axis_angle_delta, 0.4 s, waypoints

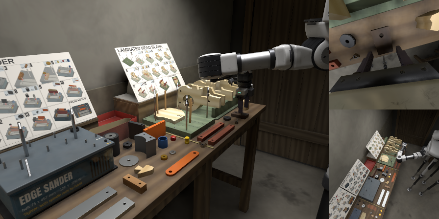R 560 -184 855, 1 -12 -99, 3 -99 12, 65. Base. Camera 110 920 1248, 64 -69 -33, -74 -67 -2

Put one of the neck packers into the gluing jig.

position: 0.0 -0.5 -3.7
base: 0.0 0.0 0.0
